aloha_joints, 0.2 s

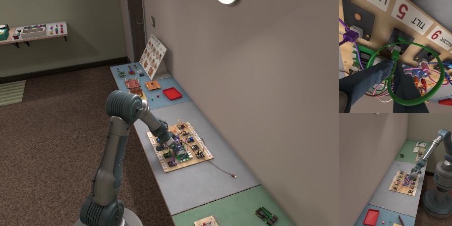R joints -23 30 116 -51 14 83, 588 192 35, 47 0 -88, 18 98 10, 8. Torso joints 81. Base. Camera -148 -598 1063, 54 61 -58, 73 -68 -3
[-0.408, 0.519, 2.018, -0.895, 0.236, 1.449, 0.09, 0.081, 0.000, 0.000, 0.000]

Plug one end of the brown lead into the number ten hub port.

[-0.405, 0.534, 2.011, -0.865, 0.239, 1.419, 0.05, 0.080, 0.000, 0.000, 0.000]
